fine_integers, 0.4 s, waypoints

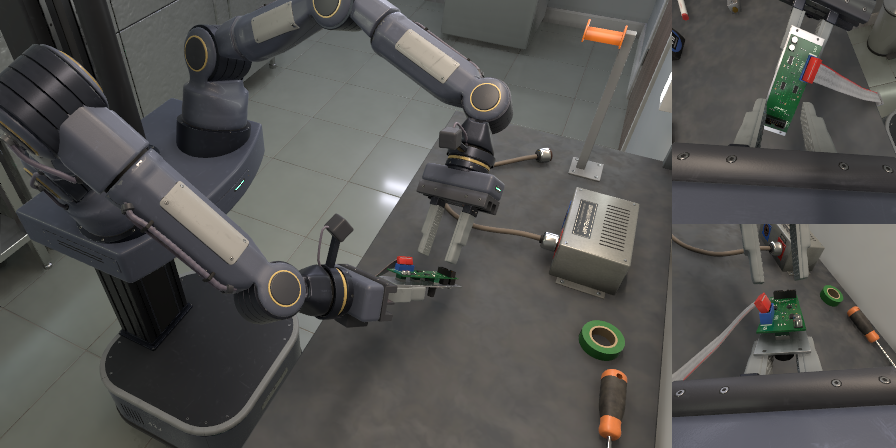R 627 -151 974, 56 71 -43, 82 -40 41, 20. L 645 -86 1002, 0 -75 -66, -94 22 -26, 35. Camera 761 -645 1576, -33 65 -69, 89 45 0
62730,-15072,97393,-19185,-15745,-15346,1969,64518,-8584,100154,14393,-20490,9237,3546

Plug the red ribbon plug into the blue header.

62734,-15073,97417,-19178,-15737,-15357,0,63393,-9488,100863,18465,-16506,7591,3546
